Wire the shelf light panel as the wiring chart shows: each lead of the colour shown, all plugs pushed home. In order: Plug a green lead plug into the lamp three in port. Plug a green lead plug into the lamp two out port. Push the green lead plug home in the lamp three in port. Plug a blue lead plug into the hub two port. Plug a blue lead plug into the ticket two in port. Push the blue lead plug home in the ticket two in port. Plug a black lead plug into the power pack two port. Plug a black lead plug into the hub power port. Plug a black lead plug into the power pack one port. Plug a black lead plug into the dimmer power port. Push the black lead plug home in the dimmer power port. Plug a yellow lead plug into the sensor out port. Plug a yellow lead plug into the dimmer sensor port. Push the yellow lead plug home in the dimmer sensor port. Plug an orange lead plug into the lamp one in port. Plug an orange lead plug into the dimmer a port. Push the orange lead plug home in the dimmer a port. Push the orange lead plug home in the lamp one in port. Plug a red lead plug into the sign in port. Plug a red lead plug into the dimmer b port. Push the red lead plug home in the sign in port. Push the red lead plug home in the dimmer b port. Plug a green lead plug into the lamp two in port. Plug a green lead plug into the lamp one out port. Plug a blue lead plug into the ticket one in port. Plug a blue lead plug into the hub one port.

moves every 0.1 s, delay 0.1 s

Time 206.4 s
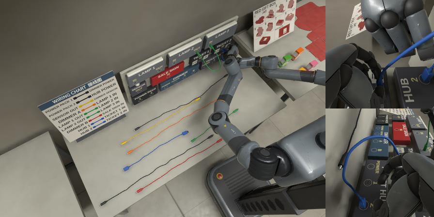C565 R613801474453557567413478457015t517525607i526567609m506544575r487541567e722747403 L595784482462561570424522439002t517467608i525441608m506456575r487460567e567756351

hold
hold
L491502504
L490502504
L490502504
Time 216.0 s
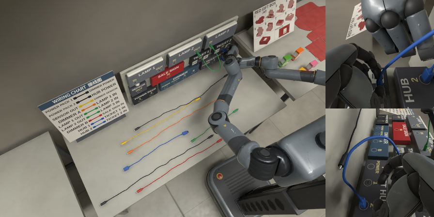C565 R613801474453557567413478457015t517525607i526567609m506544575r487541567e722747403 L595784482462561570424522439002t517467608i525441608m506456575r487460567e566756351

L493502503
Li500499502
Lt499500500
L491503503
L490503503i500499503
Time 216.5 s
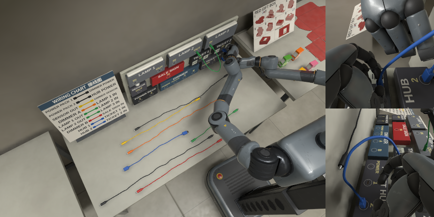C565 R613801474453557567413478457015t517525607i526567609m506544575r487541567e722747403 L595784482462561570424522439002t517467607i525441608m506456575r487460567e566756351

L489503503
hold
L489503504
hold
L489503504
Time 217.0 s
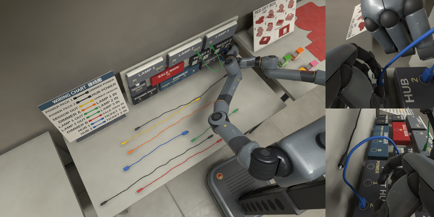C565 R613801474453557567413478457015t517525607i526567609m506544575r487541567e722747403 L595784482463561570424523440002t517467607i525441609m506456575r487460567e566756351

hold
hold
L488504504t501500500i500499503
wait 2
L487504505
L487505505
L487505505
L488504505
L489502505
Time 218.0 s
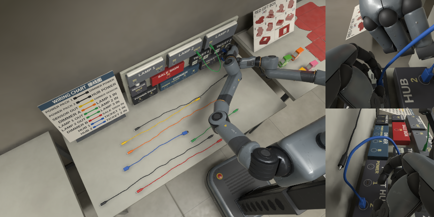C565 R614801474452557567413478457015t517525607i526567609m506544575r487541567e722747403 L595784482463561570423523440002t518467607i525440609m506456575r487460567e566756351

L488501505
L487501504
L486502503
L485504503
L486505504
